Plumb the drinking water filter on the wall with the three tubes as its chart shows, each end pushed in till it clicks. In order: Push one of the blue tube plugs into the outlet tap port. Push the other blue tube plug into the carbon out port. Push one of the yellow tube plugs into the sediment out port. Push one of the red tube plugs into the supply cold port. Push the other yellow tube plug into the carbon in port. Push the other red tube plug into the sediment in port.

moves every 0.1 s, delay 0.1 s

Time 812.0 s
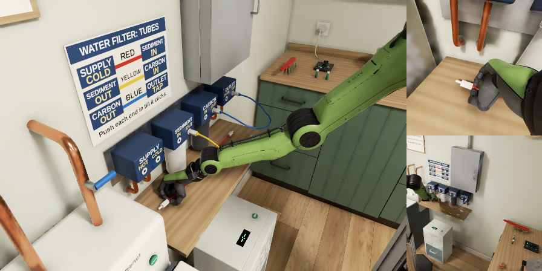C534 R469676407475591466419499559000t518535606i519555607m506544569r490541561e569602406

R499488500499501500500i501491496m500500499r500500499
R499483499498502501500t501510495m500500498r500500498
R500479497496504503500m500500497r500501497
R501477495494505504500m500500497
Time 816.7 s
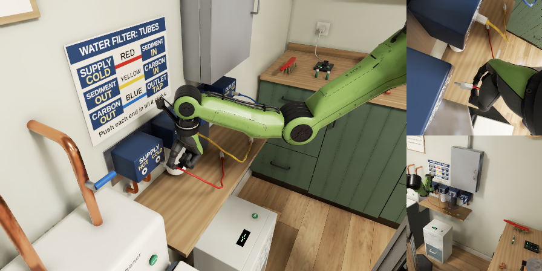C534 R478632397455578457551562560000t517535606i521554608m506545563r490543556e560594400

R498499501500507502500t501511494i500490494
R498499502499509503500
R498499502499508503500
R496499502500505502500
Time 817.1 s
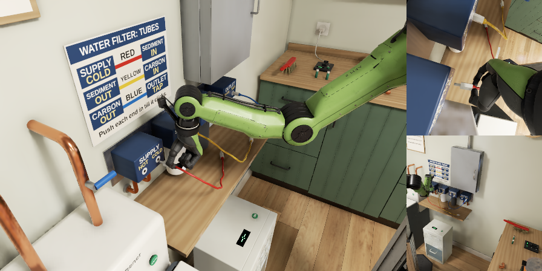C534 R478631398449577461554564555000t516536606i521554608m506545563r490543556e560595400

R495500503
R494500503
R494500503
R495500503
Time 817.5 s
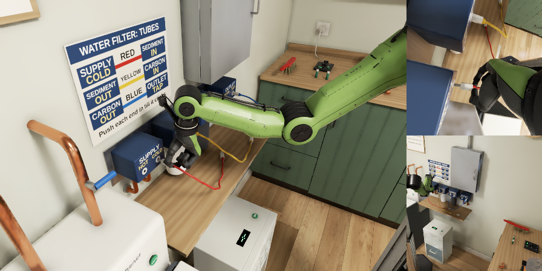C534 R475631399447576463555564553000t516536606i521554608m506545563r490543556e559593400

R495499504
R493499504500500500500t502512494i500489494
R492499505t503514493i501487492
R491499505500500500500t503516491i501485490
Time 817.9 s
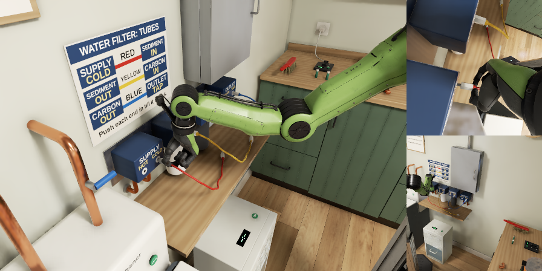C534 R474631400447576463555564553000t516536606i521554608m506545563r490543556e557591401

R491499506t504518490i502483489
R490498506500500500500t505519488i504481487
R488498507t505521486i504480485
R487499507t506521486
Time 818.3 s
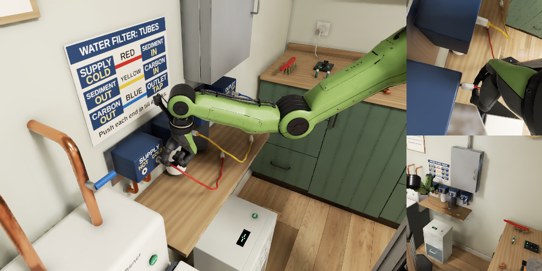C534 R472631401448577464556563554000t515537606i519554608m506545563r490543556e555589401

R490500506500500501500
R494499503
R498499501
R501500499
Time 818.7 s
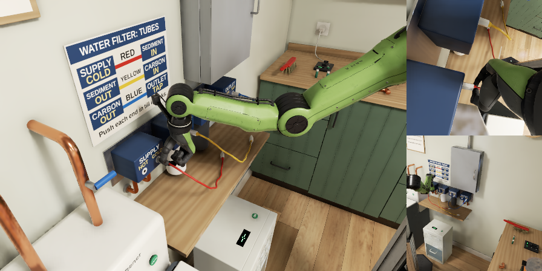C534 R472631401447577464556564554000t515537605i519554607m506545563r490543556e556589401

R503500498
R503500498
Rt505519488i504481487
Rt505520488
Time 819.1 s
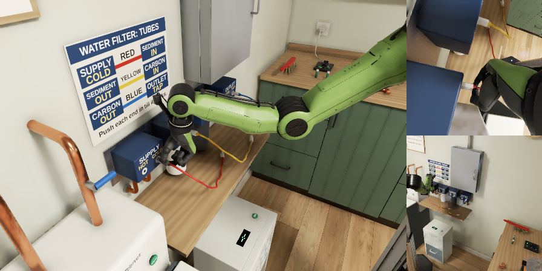C534 R472631401447576464555564553000t515537606i519554607m506545563r490543556e557591401

Rt505521487i504480486
hold
R502500498500500500500t504514493i503488491m500500502r500499502
Rt503500498i500502498m500499507r500499505
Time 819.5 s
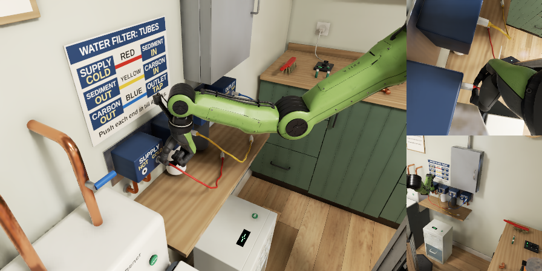C534 R472631401447576464555564553000t515537606i519554608m506545563r490543557e557591401

Rt502491500i499513500m500499509r500497507
R502500500t501491500i498515500m500500505r500498507
Rt500490502i498512501m500500502r500499505
Rt500496501i499504500m500500503
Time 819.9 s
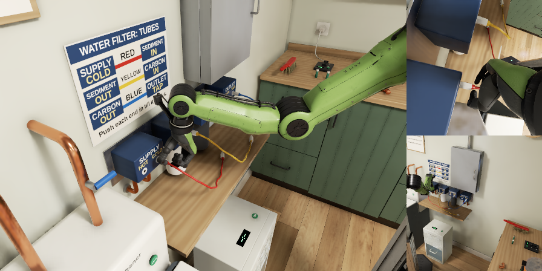C534 R473631400447576464555564553014t517527606i517568608m506544571r490540565e557591401

R500501500
Ri500499500
hold
hold
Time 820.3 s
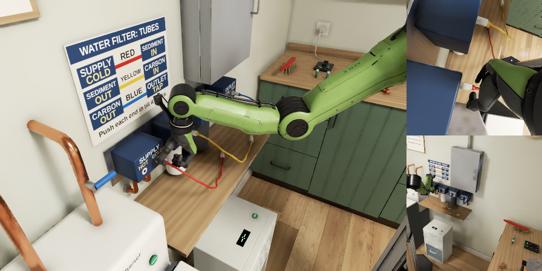C534 R473631400447576464555564553015t517526607i517568608m506544574r490540566e557591401

R501499500
R502497501
R506491504
R512483506501500500500
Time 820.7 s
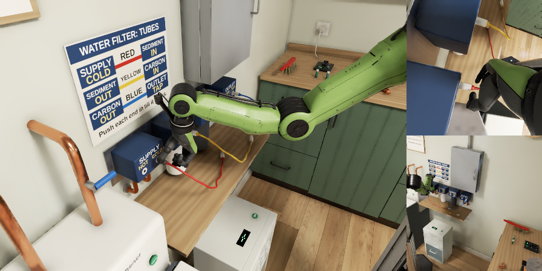C534 R474630401447577464555564553015t517526607i517568608m506544574r490540566e558592401

R516475506501500503500
R518470505502499506500
R522471508504494511500
R525475514507488514500
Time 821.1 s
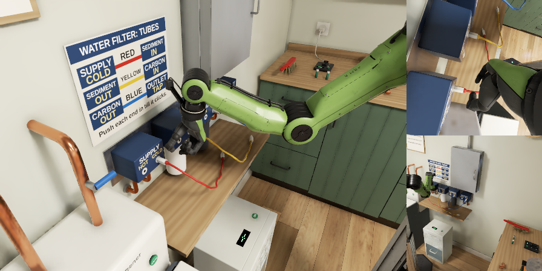C534 R483617405440572464545567559015t517526607i517568608m506544574r490540566e564598404

R531484525512482511500
R535491536517479507500
R538495543521478503500
R540495545523479501500
